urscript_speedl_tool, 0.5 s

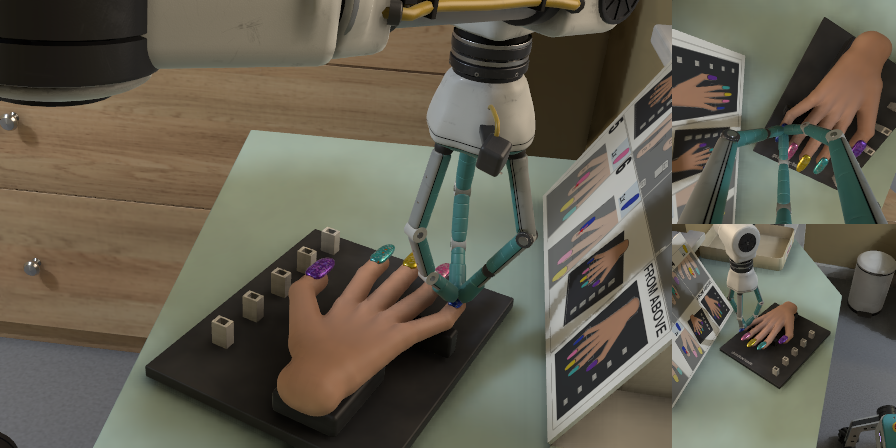R 128 441 640, 0 100 1, -85 0 53, 0, tips 0 -6 200, 6 2 199, -5 2 199. Camera 509, 2 51 86, 100 -4 0

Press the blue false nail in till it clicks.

speedl(in_tool([0.001, -0.002, -0.056, 0.00, 0.00, 0.00]), a=5)
rq_move(255)
set_thumb([0.000, -0.004, 0.000])
set_index([0.007, 0.004, 0.002])
set_middle([-0.006, 0.004, 0.001])
